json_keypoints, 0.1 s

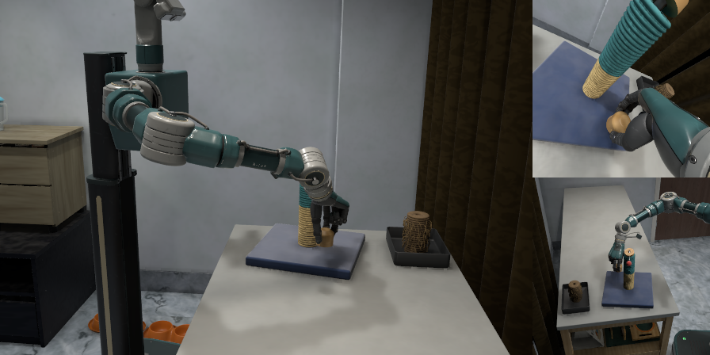R 587 -131 94, 1 0 -100, 27 96 0, 35, tips 15 21 124, 24 70 125, 5 72 125, -10 40 60, -21 40 54. Base. Camera 817 -1364 574, -29 92 -26, 95 30 1
{"arm": {"points": [586.2, -131.2, 213.6, 579.9, -157.6, 93.5, 594.8, -104.7, 93.7], "thumb": [15.4, 21.2, 124.3], "index": [23.9, 70.1, 125.2], "middle": [5.4, 72.0, 125.4], "ring": [-10.0, 40.0, 59.8], "little": [-21.3, 39.7, 54.0]}, "base": [0.0, 0.0, 0.000]}

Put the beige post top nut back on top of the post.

{"arm": {"points": [583.3, -125.3, 273.0, 578.7, -144.6, 152.9, 589.6, -105.8, 153.0], "thumb": [15.4, 36.1, 120.8], "index": [22.9, 61.6, 123.2], "middle": [5.9, 62.5, 122.4], "ring": [-10.1, 40.6, 58.0], "little": [-21.3, 40.7, 52.0]}, "base": [0.0, 0.1, 0.000]}
